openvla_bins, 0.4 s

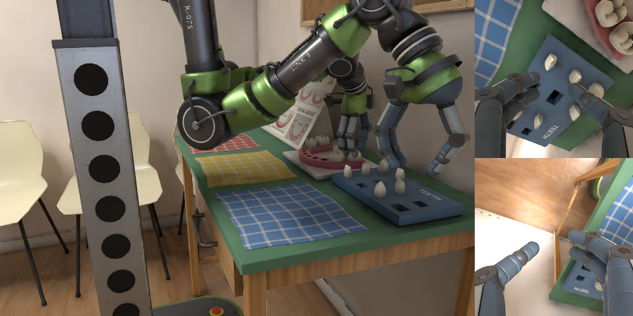R 257 5 535, 3 95 30, -66 -20 72, 35, tips 0 -26 145, 12 25 146, -12 26 146. L 294 -26 920, 6 96 28, 72 -24 65, 33, tips 0 26 146, 12 -25 147, -12 -24 147. Base. Camera 1147, -4 -95 -30

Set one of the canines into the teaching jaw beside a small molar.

128 128 128 128 128 128 70 128 128 128 128 128 128 128 128 128 133 138 95 134 172 145 67 128 128 128 128 128 128 128 128 128 128 128 128
